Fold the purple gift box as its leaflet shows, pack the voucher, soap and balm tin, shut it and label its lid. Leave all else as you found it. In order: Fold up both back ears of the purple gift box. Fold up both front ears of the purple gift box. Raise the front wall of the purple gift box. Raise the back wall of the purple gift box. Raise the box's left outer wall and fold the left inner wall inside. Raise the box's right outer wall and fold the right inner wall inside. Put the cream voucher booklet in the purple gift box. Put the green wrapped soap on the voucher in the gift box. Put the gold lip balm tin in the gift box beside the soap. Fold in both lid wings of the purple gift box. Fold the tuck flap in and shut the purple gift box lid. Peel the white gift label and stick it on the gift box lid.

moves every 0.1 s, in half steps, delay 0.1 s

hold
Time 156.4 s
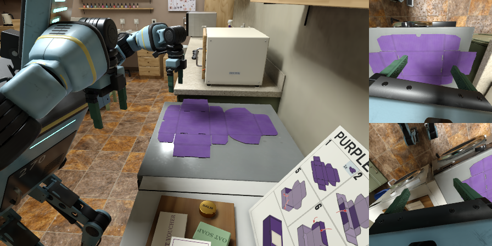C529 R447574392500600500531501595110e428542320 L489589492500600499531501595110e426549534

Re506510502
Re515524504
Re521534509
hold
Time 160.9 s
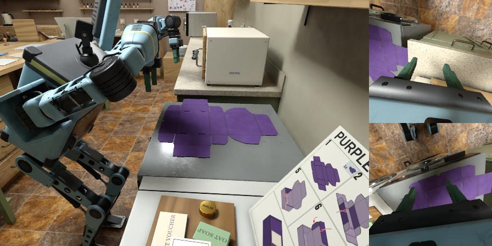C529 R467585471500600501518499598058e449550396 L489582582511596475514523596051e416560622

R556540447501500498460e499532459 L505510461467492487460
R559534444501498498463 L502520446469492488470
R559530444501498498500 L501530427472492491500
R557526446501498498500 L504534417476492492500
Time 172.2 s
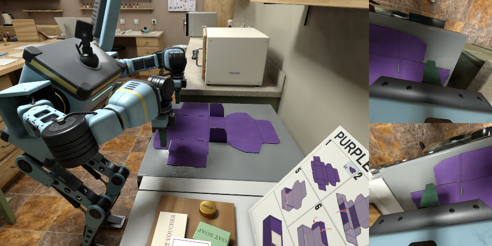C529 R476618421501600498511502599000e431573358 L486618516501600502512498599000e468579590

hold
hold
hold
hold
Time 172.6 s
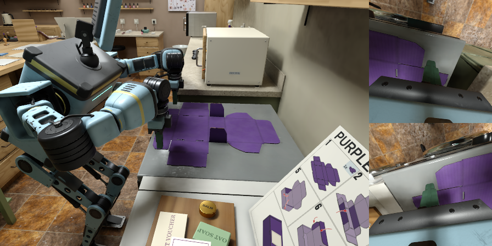C529 R475618421500600498511502599000e431573358 L486619516500600501512499599000e468579590

L500500500
hold
R499510502 L500510497
R495526503 L498524493501500498500
R495530503 L498528493
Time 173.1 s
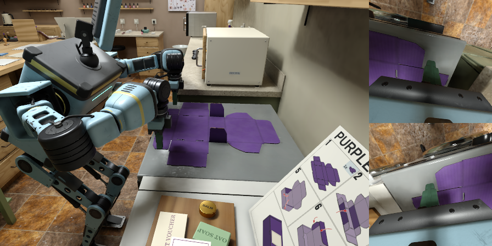C529 R475621421500600498511502599000e431574358 L485621516500600502512498599000e468580589

R499522504e502502501 L499522494
R501512508 L499512492
R502506514 L498506486
R503506512 L498506486
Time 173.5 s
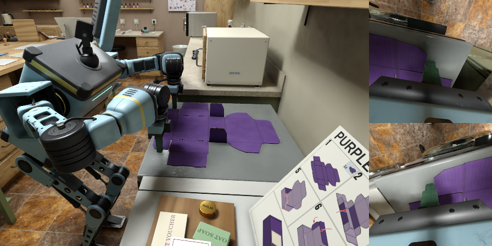C529 R475624423500600498511502599000e432575359 L485624514501600502512498599000e469582588

R501506508 L500508490
R501498508 L500498490497500500500
R501482511504498501500 L499484489494500501500
R503466515511498499500 L500468484489500501500e498484503
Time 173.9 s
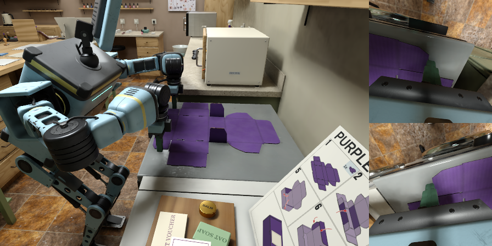C529 R475623423499600498511502599000e433574359 L485623513500600502512498599000e470582587

R501460521517500498500 L497460478482500501500
R501470521515500497500 L498470480484500500500
R500488516 L497488485
R498508499503498500500 L500506500497502500500
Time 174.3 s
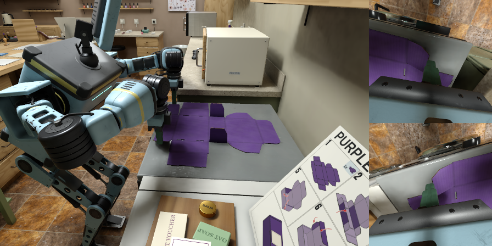C529 R475616425501600505511495599000e432572358 L485616511500600495511505599000e469579588

R498524480499498502500 L501522518503502500500
R496534479496500502500 L503534522504500501500
R499536489494500501500 L503536512504500501500
R500526503 L500526497
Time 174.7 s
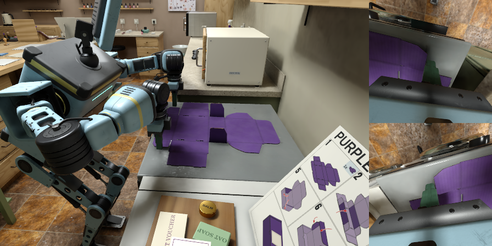C529 R475623422500600502511498599000e431575357 L485623515500600498512502599000e468582590

R502512514503500500500 L498512486498500499500
R502494517506500499500 L498494483493500499500
R501482511508500499500 L498484486492500501500
R500474516511500499500 L498474486489500501500
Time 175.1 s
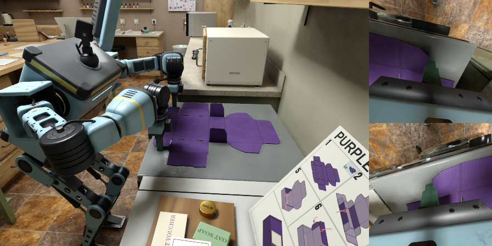C529 R475622424500600505511495599000e431576357 L485622513500600495512505599000e468582590

R501470518514500498500 L498470480486500502500
R503470525517498498500 L497470475482500501500
R504474531520498498500 L496474469480500502500
R504480536520500498500e500498500 L496478464480500502500
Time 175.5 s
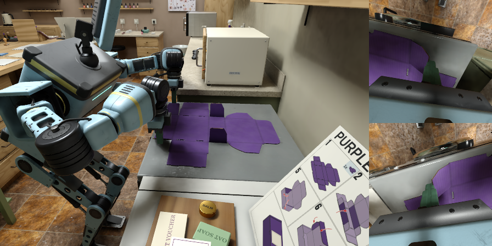C529 R475615428502599516511484598000e430575357 L484616509498599484512516598000e468581590

R505484539517500498500e505498504 L495484458483500502500
R505486542514500498500e511498511 L496486456484500500500e510496485
R506490548514500498500 L495490451486500502500e512496481
R507500553511500499500 L495500448490500500500
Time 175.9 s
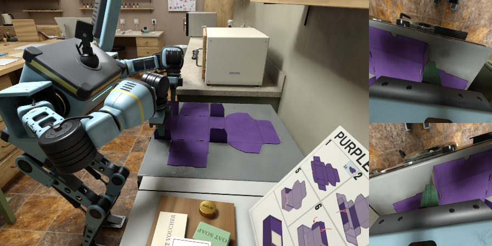C529 R476613437503596527511473596000e432575359 L483612499497596473512527596000e470581587

R507512553 L493514447
R506524551500500500500 L495526451500500500500
R506534545497500500500 L496534456503500500500
R504536534494500501500 L497536465506500499500
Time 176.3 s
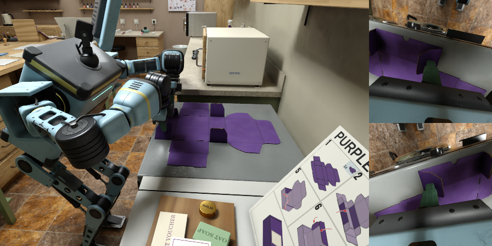C529 R478617448503596528511472595000e439577365 L482617488497596472512528595000e474583579

R503534522492500501500 L498534476507500501500
R503524512494500501500 L499522489506500499500
R502512504 L500512497
R498484486497500500500 L502484514503500500500
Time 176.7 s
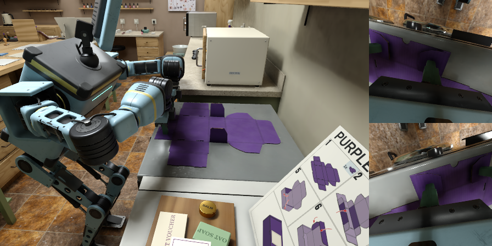C529 R478622451503597524511476596000e442578369 L482622485498597476512524596000e476584574

R496454464492500501500e485466486 L503454538508500499500
R495442438484500500500e479456481 L510444561514500498500
R496456421480500502500e476464479 L514456577520500498500e484462530
R500478439484500505500 L514476559517500498500
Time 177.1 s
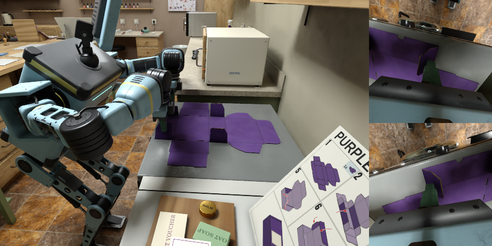C529 R477612439502599514511486598000e438571365 L484613497499599486512514598000e474577580

R502492471492500501500 L507492526508500499500
hold
R500500500 L500500500
hold
